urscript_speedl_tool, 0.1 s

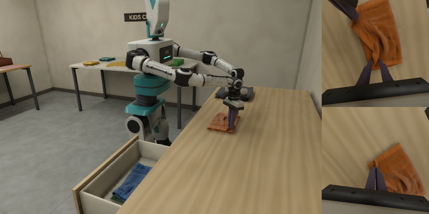R 396 595 1198, -1 100 0, -36 -1 93, 5. L 463 583 1365, 0 100 0, -80 0 60, 30. Base. Camera 1436, -1 36 93, 100 3 0

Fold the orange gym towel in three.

speedl(in_tool([0.000, 0.000, 0.000, 0.00, 0.00, 0.00]), a=5) # right
rq_move(244) # right
speedl(in_tool([0.005, 0.005, 0.046, 0.00, 0.00, 0.00]), a=5) # left
rq_move(196) # left
set_base([0.000, 0.000, 0.00])
